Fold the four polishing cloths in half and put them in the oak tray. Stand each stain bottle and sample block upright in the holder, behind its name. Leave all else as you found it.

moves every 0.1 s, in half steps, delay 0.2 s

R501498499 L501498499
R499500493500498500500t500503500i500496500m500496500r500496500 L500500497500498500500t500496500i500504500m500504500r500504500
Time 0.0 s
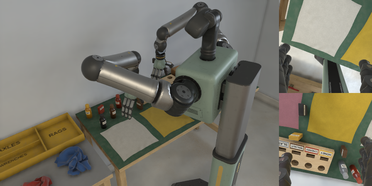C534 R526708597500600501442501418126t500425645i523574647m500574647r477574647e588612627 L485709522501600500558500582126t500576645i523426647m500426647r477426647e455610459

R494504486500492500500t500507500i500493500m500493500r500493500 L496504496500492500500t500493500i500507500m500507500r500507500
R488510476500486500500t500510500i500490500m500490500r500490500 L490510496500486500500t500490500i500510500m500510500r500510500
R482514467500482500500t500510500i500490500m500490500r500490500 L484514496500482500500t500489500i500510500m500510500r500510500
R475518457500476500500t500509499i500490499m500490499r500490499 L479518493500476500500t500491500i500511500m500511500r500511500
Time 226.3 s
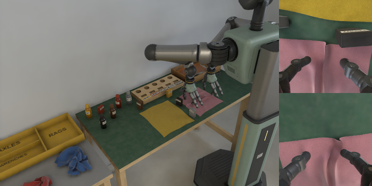C534 R615757629501600500558500418057t500462645i523602629m500536647r477602630e658653678 L574758601501600498442502582055t500537645i523397629m500464646r477399631e514652576

hold
R504500496t500503500m500497500 L503498497t500497500m500503500r500498498
R507500493m500495499 L506498494t500493500m500506500
R511502489t500515498i500497503m500478495r500498502 L509500492t500490500m500510500
R511502486t500502500i500501500m500498500r500500499 L510502493t500492500m500507500r500498498
R513504485t500507499i500500501m500492499r500499500 L509504494t500491498i500502502m500513497r500499499
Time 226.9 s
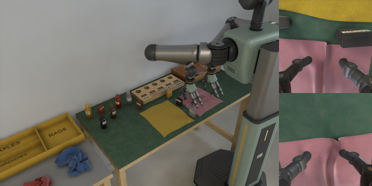C534 R615757629501600500558500418051t500464645i523602629m500532646r477602630e658654678 L575758601501600499442502582048t500534645i523397629m500468646r477399631e514652576

R511504486t500497501i500501499m500509502r500502498 L506506494t500499500i500500499m500501500r500498498
R509506489t500497501r500502498 L504508496t500497500m500502501
R507510490r500502498 L503510497t500492499i500501500m500510498r500498498
R504512496r500503497 L503510500t500480493i500501501m500529488r500501501
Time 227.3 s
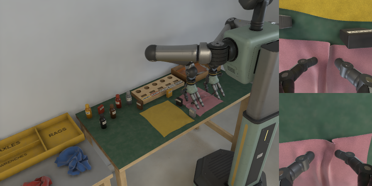C534 R617759626501600500558500418041t500469644i523602630m500527646r477599633e657655677 L576760600501600498442502582033t500527644i523399630m500477646r477400632e515654576

R503514500r500503498 L503510500t500499500i500496497m500499500r500497497
R500512506r500503498 L503510500t500505502i500496496m500490504
R499510507r500504496 L501510499i500496496
R496506507 L501508499i500498498r500496496
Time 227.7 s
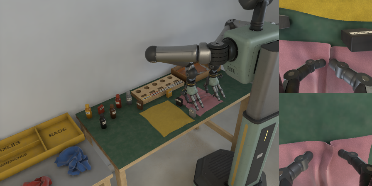C534 R618762625501600500558499419048t500467645i523603629m500532646r477599632e657657677 L576762600501600498442502582011t500517642i523400632m500489643r477401632e515655577

R497504506500500503500r500504497 L501504499r500497498
L503502500
R501500501 Lr500497497
Rr500501499
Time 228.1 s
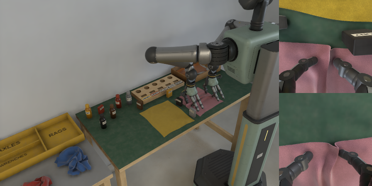C534 R617763627500600500558500419048t500467645i523603629m500532646r477601631e657658677 L576764600501600498442502582029t500524645i523397629m500478647r477399631e515657576

L501498499r500499499
hold
hold
hold
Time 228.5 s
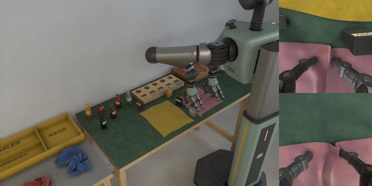C534 R616763627500600500558500419048t500467645i523603629m500532646r477603629e658658677 L576764600501600498442502582029t500524645i523397629m500478647r477398629e515657576

hold
R501500499 L503500500
R501502499
L501502499
R503502500
L503502497
hold
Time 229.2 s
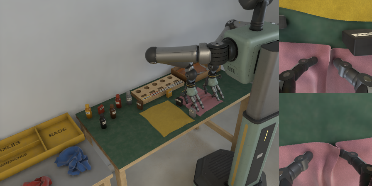C534 R616764627500600500558500419048t500467645i523603629m500532646r477603629e657659677 L576764600501600499442502582029t500524645i523397629m500478647r477397629e515657576

Lm500499500
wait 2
Rt500503500m500497500 Lt500496500m500504500
Rt500505500m500495500 Lt500495500m500505500
L503500500
Rt500505500m500496500 Lt500494500m500506500
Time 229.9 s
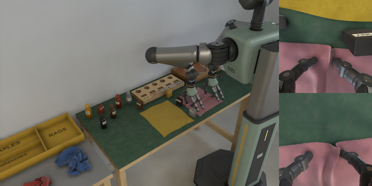C534 R616764627499600500558500419048t500467645i523603629m500532646r477603629e657659677 L576765600501600499442502582029t500524645i523397629m500478647r477397629e515657576

Rt500506500m500496500 Lt500494500m500506500
Rm500495500 Lt500494500m500506500
R506502497499500499500t500501499 Lt500493499m500506499
Rm500495500 Lt500493499m500507499
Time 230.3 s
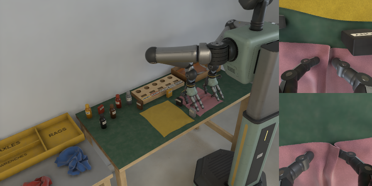C534 R616764627499600500558501419042t500469645i523603629m500528646r477603629e657659677 L576764600501600499442502582021t500521646i523397629m500482647r477397629e515657576

Rm500495500 Lt500494499m500507499
R504500499t500501500 L501500499t500494499m500502499
Rt500500501m500495500 Lt500494500
R503502500m500495500
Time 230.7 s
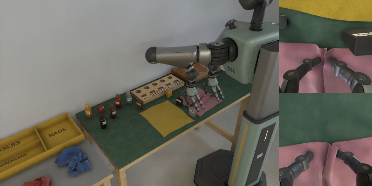C534 R616764627500600500558500419038t500468645i523603629m500523647r477603629e657659677 L576764599501600498442502582013t500515645i523397629m500485647r477397629e515657576

Rm500495500 Lt500498499m500504499
Rm500494500 Lt500495497i500503503m500510497r500503502
R503502500 Lt500493496i500506505m500514495r500506505
Rt500500499m500494499 L503500500t500493497i500506505r500506505
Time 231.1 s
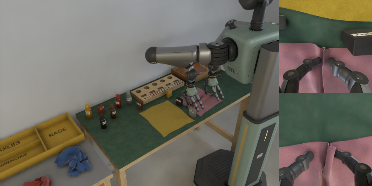C534 R616763627500600500558500419034t500468645i523603629m500520647r477603629e657659677 L576764600501600499442502582008t500512646i523397629m500486646r477397629e515657576

R501502501m500493499 Li500506505r500506505
Rm500493499 Li500506505r500506505
Li500507505r500507505
Rt500502500m500496499 L501502499i500507505r500507504
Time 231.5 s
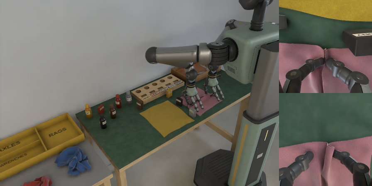C534 R617763627500600500558500419032t500468645i523603629m500517647r477603629e657659677 L576764599501600498442502582001t500510644i523403634m500491645r477404634e515657576

Rt500505499i500497502m500492497r500497502 Lr500507504
R501500501t500509499i500494505m500487495r500494505 Li500505503r500507504
Rt500509498i500494505r500494505 Lr500507504
R501500499t500508499i500494505m500492497r500494505 L501500499r500507504
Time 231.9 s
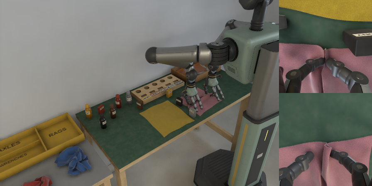C534 R617764627500600500558500419027t500469645i523602630m500513646r477602630e658659677 L576765599501600499442502582001t500510644i523411640m500491645r477412640e515657576

R501502499t500506499i500494505m500495499r500494505 Li500503502r500506503
Rt500505499i500493505m500496499r500493505 Li500503501
Rt500504499i500493504m500496499r500493504 Lr500503501
R504502499t500504499i500493504r500493504
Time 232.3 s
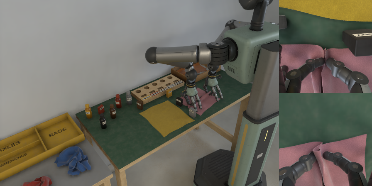C534 R616764627500600500558500418007t500477643i523595636m500502642r477595636e657659677 L576765599501600498442502582001t500510644i523415642m500491645r477420644e515657576

Rt500504500i500493504m500497500r500493504 Li500503502
Ri500493504r500493504 L503502500i500505502
Ri500493504m500497499r500493504 Li500504502
Rt500505499m500496499
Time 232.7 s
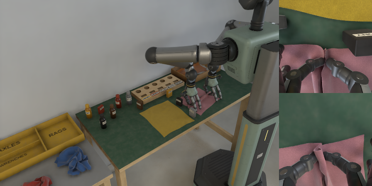C534 R616764627500600500558500419003t500479643i523586641m500500642r477586641e657659677 L576765599501600498442502582001t500510644i523418643m500491645r477423645e515657576

Ri500496501r500497501 Li500501500
L500500500
Ri500498500m500495498r500498500
Rt500506499
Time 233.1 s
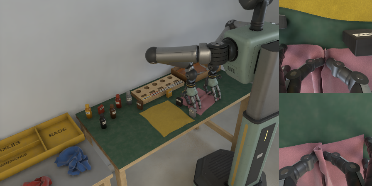C534 R616764627500600500558500419002t500480644i523578645m500499643r477579645e657659677 L576765600501600498442502582001t500510644i523422645m500491645r477423645e515657576

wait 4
Rm500494498
hold
Rt500506498
Rt500507498
hold
L503498500t500496498i500497499m500507497r500497499
L504494499501500501500t500503500i500489494m500499500r500488494
L504490496t500511501i500482490m500490501r500481489
L504488496t500513501i500484490m500486502r500482488
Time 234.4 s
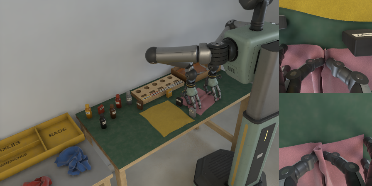C534 R616764627500600500558500419002t500480644i523577645m500499644r477577645e657659677 L576764600501600498442502582001t500510644i523422645m500491645r477422645e515657576

L506488494t500511501i500487491r500487491
L509492492i500490492r500491493
L510500490
L509506492m500499500
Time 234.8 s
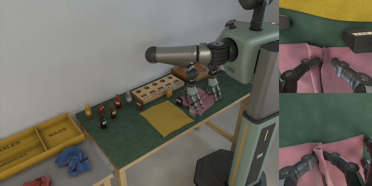C534 R616764627500600500558500419002t500480644i523577645m500499644r477577645e657659677 L576762599501600499442501582022t500520645i523404635m500480646r477402633e515656576

L506508494
L504510499
L503508500
hold
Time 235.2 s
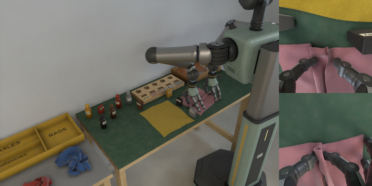C534 R616764627500600500558500419002t500480644i523577645m500499644r477577645e657659677 L578763597501600499442501582028t500523645i523398629m500478647r477398630e515657577

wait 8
Lm500501500
Lt500501499
hold
Lt500501500
hold
Lt500497500m500503500
Lt500496500m500505500
Lt500496500
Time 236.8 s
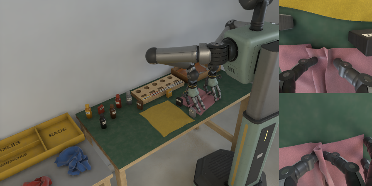C534 R616764627500600500558500419002t500480644i523577645m500499644r477577645e657659677 L578764597501600499442502582029t500524645i523397629m500478646r477398629e515658577

Lt500496500m500505500
Lt500496500m500505500
L501502499t500496500m500505500
L501502499t500496500m500506500
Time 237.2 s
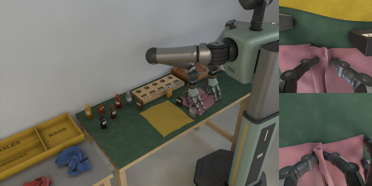C534 R616764627500600500558500419002t500480644i523577645m500499644r477577645e657659677 L578764597501600499442501582022t500520645i523397629m500481647r477398629e515658577

L500500500t500495500m500501500
hold
Lt500495500
Lt500495500
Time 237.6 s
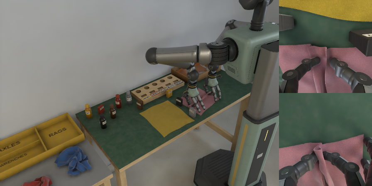C534 R616764627499600500558500419002t500480644i523577645m500499644r477577645e657659677 L578764597501600499442502582016t500516645i523397629m500483647r477398629e515658577

Lt500495500
Lt500494500
Lt500498499m500503499
Lt500495497i500502502m500509497r500501501
Lt500492496i500506505m500513495r500504504
